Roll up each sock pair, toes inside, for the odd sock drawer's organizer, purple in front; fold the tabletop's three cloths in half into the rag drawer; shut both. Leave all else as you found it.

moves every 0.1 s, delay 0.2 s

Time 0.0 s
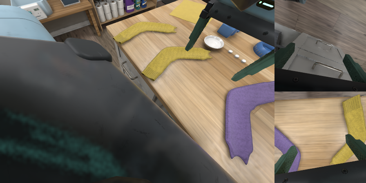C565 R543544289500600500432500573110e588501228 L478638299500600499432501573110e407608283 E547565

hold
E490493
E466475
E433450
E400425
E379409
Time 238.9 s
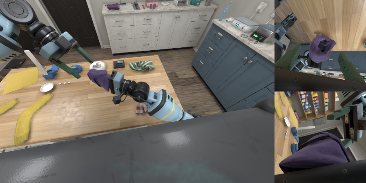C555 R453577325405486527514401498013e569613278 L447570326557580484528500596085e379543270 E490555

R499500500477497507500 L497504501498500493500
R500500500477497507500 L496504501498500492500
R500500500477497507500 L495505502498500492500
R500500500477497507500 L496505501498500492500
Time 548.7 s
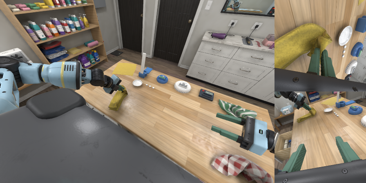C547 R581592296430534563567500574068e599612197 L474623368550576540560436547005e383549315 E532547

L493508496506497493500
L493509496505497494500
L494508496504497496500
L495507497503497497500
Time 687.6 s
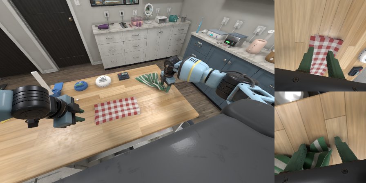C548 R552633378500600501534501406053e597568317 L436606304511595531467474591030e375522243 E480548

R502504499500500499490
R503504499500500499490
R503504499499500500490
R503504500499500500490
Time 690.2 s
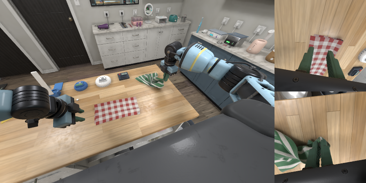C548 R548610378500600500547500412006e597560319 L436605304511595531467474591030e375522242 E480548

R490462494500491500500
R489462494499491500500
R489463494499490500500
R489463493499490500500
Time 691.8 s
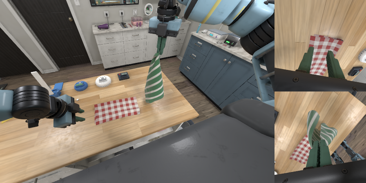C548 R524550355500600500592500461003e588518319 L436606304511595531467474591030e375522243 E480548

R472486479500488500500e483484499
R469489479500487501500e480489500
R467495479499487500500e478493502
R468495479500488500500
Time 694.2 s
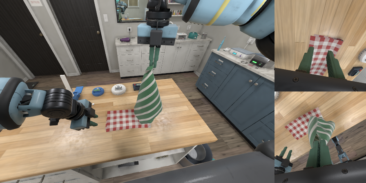C542 R515543333500600500598500483003e583510305 L449608313516595528483474595030e379524263 E490542

hold
hold
hold
hold
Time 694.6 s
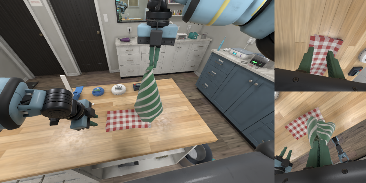C542 R515543333500600500598500483003e583510305 L449608313516595528483474595030e379524263 E490542

R500500500500497500500 L501499500500500499500
R500499500500493500500
R500499500500489500500 L501499501500500498500
R499498501500485500500 L502498501500500496500
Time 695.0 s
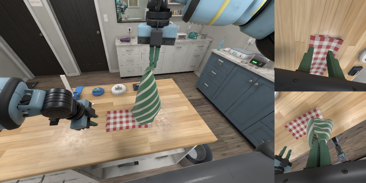C542 R515543333500600500599500487003e583510305 L450608313517594528483474595030e379525263 E490542

R499497501500482500500e499493496 L503496501500500495500
R499497500500482500500 L504495502500501495500
R500497500500482500500 L505495501499501494500
R500497501500481500500 L506494502499501492503
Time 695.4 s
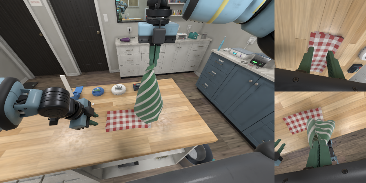C542 R515542332500600500600500509003e583508304 L451606313522593528482476595030e377525261 E490542

R499498501500481500500e500499499 L506495502499501492500
R499498500500481500500 L506494502500501492500
R499497500500481500500e500497498 L506494502500501492500
R499497500500481500500 L506494502499501492500
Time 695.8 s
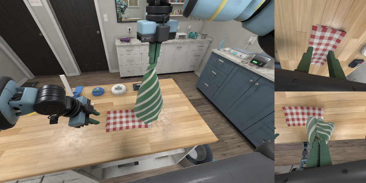C542 R515540333500600500592500540003e582508304 L454603314534590527481479596033e375528258 E490542

R499497500500482500500e499494497 L506494502499501492500
R500497501500482500500e499492496 L506494503499500491500
R500496501500481500500 L506493503499500491500
R499498500500481500500 L506494502499501492503
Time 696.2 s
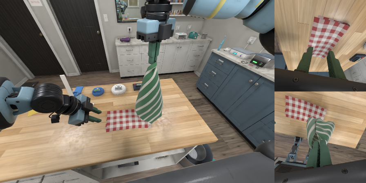C542 R515539333500600500577500564003e582506303 L456601316545586525479483596033e372530257 E490542

R499498500500482500500 L506493502500501492500
R500498501500482500500e499498499 L505493502500501492500
R500498501500481500500 L505493502500501492500e497506497
R500497500500481500500 L506493502499501492500e498505498
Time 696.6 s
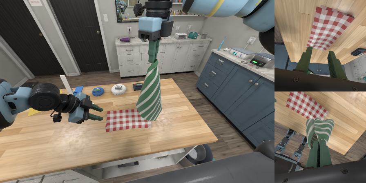C542 R514538333500600500556500583003e581506303 L459598316556580524478486597036e371534255 E490542

R500498500500481500500e500494497 L506493502499501491500e498507498
R499499500500481500500 L506493502499501491500e497509497
R499499499500481500500 L505494501499501492500
R499498500500482500500 L505493503500501492503
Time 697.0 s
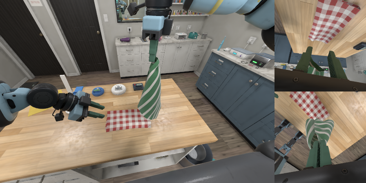C542 R514538333500600500530500595003e581505303 L461595317566572522478490597036e370537254 E490542

R500498500500482500500 L506493503500501492500
R500499500500481500500e499499500 L506493502499501492500
R500499500500481500500e500492495 L505493502499500491500
R499498500500481500500 L505493502500500491500
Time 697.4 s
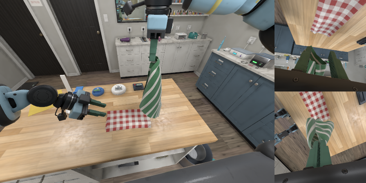C542 R514537333500600500502500600003e581505303 L464592319574564521478494597039e369542254 E490542

R499498500500481500500 L505493501500501492500
R499498500500482500500 L505492502499501493500
R500499500500482500500 L505494502499501493500
R500499500500481500500e500500500 L504495502500501494500
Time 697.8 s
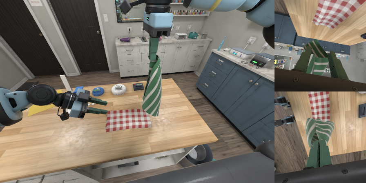C542 R514536333500600500474500597003e580504303 L466589319581555520478497598039e368546253 E490542

R500498500500482500500e499494497 L503496501500500495500
R500498500500484500500e499494497 L502496500500500496500
R500499500500488500500 L501498500500500497500
R500500500500492500500 L501498501
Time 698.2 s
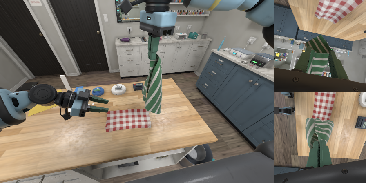C542 R514536333500600500452499587003e580504302 L467587320585549519479499598039e368549253 E490542

R500501500500496500500 L501500501499500499500
hold
hold
hold
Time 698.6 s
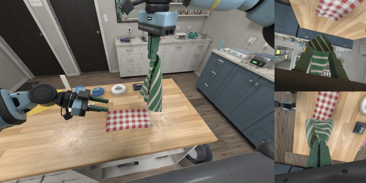C542 R514536333500600500443499582003e580504302 L468586320586547519479500598039e368550253 E490542

hold
hold
hold
R500499500
R500497499499500502500
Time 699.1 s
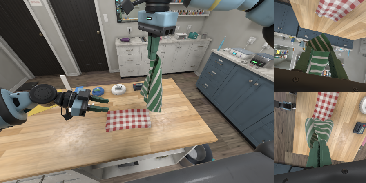C542 R514536333500600500443499582003e580504302 L468586320586547519479500598039e368550253 E490542

R499495499497500504500
R499493499496501508500e507501499
R499490499495502511500e512501497
R500486499494502514500e514505499
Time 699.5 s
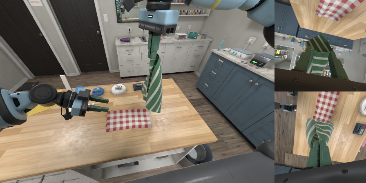C542 R513534333495600498443499582003e582504302 L468586320586547519479500598039e368550253 E490542

R499485498493502515500
R499486498493502514500
R499485499493502514500 L500500500
R499485499493502514500
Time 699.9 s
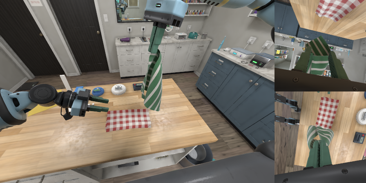C542 R513528332475596489446496584003e587507302 L468586320586547519479500598039e368550253 E490542

R499485499494502515500
R499485499494502515500
R499485499493502514500
R499484499493502514500
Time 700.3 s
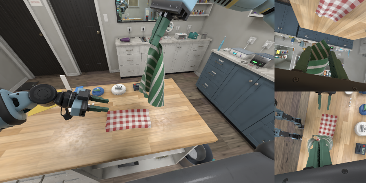C542 R513522331457588482449493586003e591509302 L468586320586547519479500598039e368550253 E490542

R500484499493503515500
R500484499493503514500e513508498
R500484499494502514500e511507498
R499484499494502515500
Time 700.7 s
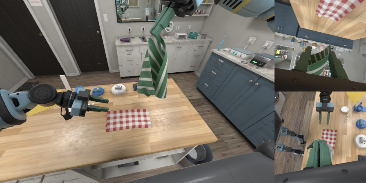C542 R512514331436573475455492589003e598515302 L468586320586547519479500598039e368550253 E490542

R500485500493502515500
R500483500493502514500
R501485500494502512500
R500489499496501509500
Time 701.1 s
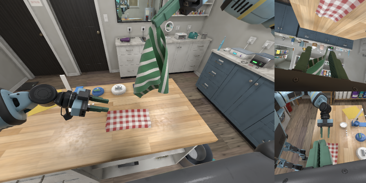C542 R512507331422555470460492591003e602519302 L468586320586547519479500598039e368550253 E490542

R500492499497501507500
hold
hold
hold
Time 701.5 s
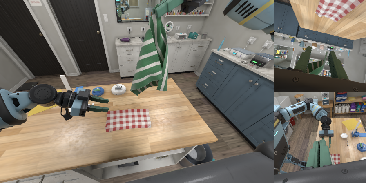C542 R512503330415543469462492592003e604522301 L468586320586547519479500598039e368550253 E490542

E501492
E501474
E500455
E500450
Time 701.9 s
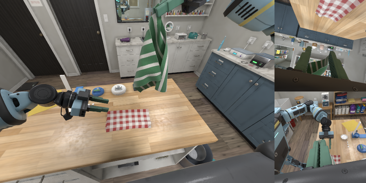C542 R512503330415542469462492592003e604522301 L468586320586547519479500598039e368550253 E490542

E500464
hold
hold
hold
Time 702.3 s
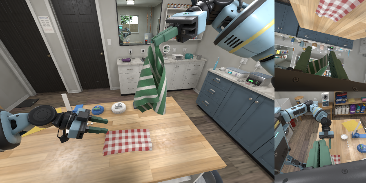C531 R513507328415542469463492592003e604526299 L468591318586547518479500598039e368554252 E490531

hold
hold
hold
hold
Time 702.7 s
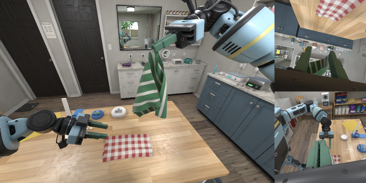C530 R513508328415542469463492592003e604527299 L468591318586547518479500598039e368555252 E490530

hold
hold
hold
L503495499501500499500
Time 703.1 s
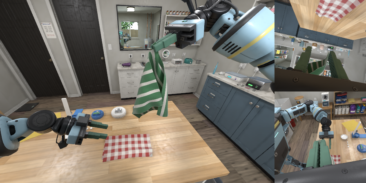C530 R513508328415542469463492592003e604527299 L468591318586547518479500598039e368555252 E490530

L507489498501500498500
L512480497501500496500
L516472496501501495500e502491504
L518468495501501494500e503489505
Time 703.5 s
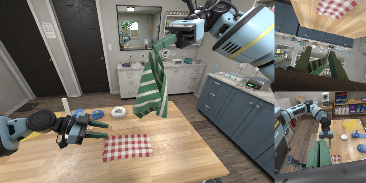C530 R513508328415542469463492592003e604527299 L469589318587546519479500598039e369554252 E490530

L520466495501500494500
L520467495501500494500
L517470495501500494500
L513477496501500495500
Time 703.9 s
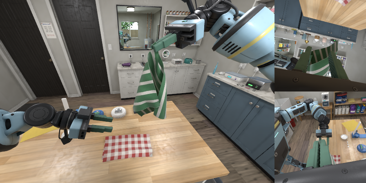C530 R513508328415542469463492592003e604527299 L477576316591538519479500598039e370550254 E490530

L508485498501500497500
L504493499
hold
hold
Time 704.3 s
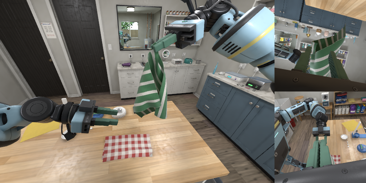C530 R513508328415542469463492592003e604527299 L483565315593531520479500598039e371548256 E490530

hold
hold
L500500500
hold
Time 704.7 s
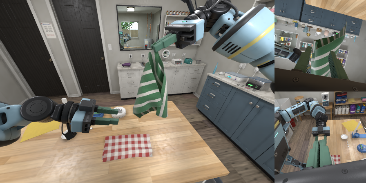C530 R513508328415542469463492592003e604527299 L483565315593531520479500598039e371548256 E490530

hold
L503501499501499497500
L507502499502498495503
L512504498503496492500
L517504497504495488500
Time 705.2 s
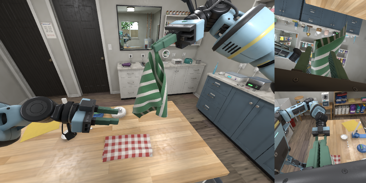C530 R513508328415542469463492592003e604527299 L484565314593530520479500598039e371549256 E490530

L520505495504494486500
L520506496504493485500
L521506496505493485500
L520506496505493486503
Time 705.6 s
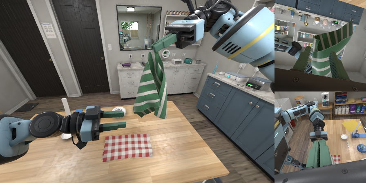C530 R513508328415542469463492592003e604527299 L491567313595511529470499596042e373562257 E490530

L520503497504494487500
L520502500503495490500
L521501504502497494500e519517513
L521498508e518504517
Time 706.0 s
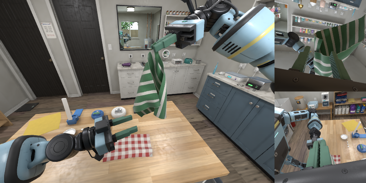C530 R513508328415542469463492592003e604527299 L499569312592492538462499593045e378574259 E490530

L521497509
L521497509
L521497509
L521497510
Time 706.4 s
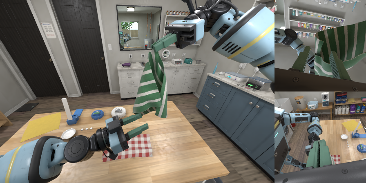C530 R513508328415542469463492592003e604527299 L510568315591486540460500591045e388577268 E490530

L521497509
L521497509
L520497509
L518497508
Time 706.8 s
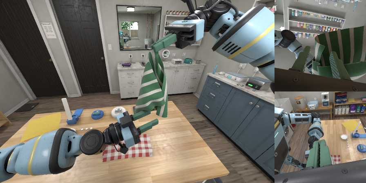C530 R513508328415542469463492592003e604527299 L519567319591486540460500591045e396574276 E490530

L513498506
L508498504
L504500502
hold
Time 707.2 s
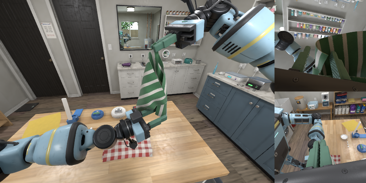C530 R513508328415542469463492592003e604527299 L526566322591486540460500592045e402572280 E490530

L500500500
hold
hold
hold
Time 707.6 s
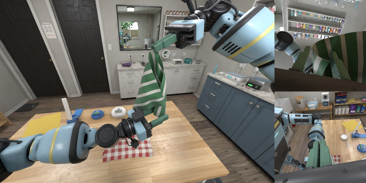C530 R513508328415542469463492592003e604527299 L527566322591486540460500591045e402572280 E490530

hold
L500500500500500500497
hold
hold
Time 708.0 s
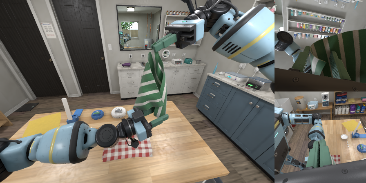C530 R513508328415542469463492592003e604527299 L527566322591486540460500591044e402572280 E490530

hold
hold
hold
L500500500500500500503
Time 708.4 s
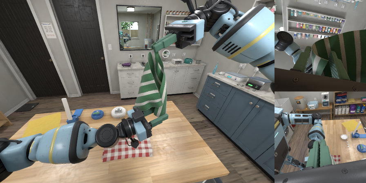C530 R513508328415542469463492592003e604527299 L527566322591486540460500591042e402572280 E490530

hold
hold
hold
hold
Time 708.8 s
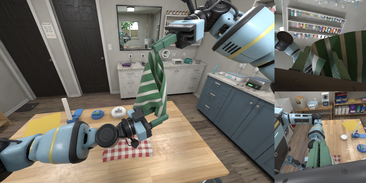C530 R513508328415542469463492592003e604527299 L527566322591486540460500591045e402572280 E490530

hold
hold
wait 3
L500500500500500500489
L499500499
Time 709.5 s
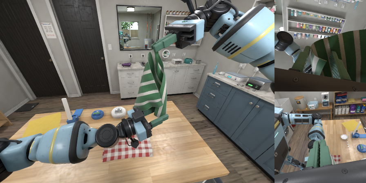C530 R513508328415542469463492592003e604527299 L527566322591486540460500591045e402572280 E490530

L498500498500500500487
L498500498
L498501498500500500490
hold
